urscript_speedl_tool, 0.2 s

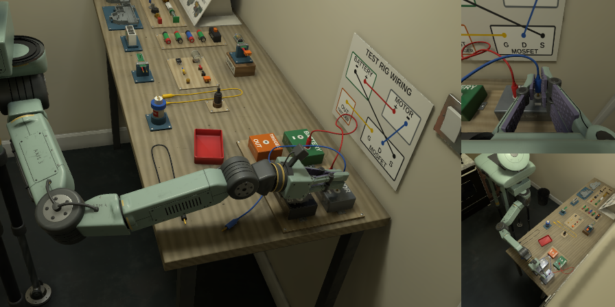R 312 722 811, 94 18 30, 31 -1 -95, 10. Base. Camera 811, 6 64 77, 100 -9 0

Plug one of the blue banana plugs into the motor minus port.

speedl(in_tool([-0.013, 0.002, -0.002, 0.00, 0.00, 0.00]), a=5)
rq_move(254)
set_base([0.000, 0.000, 0.00])
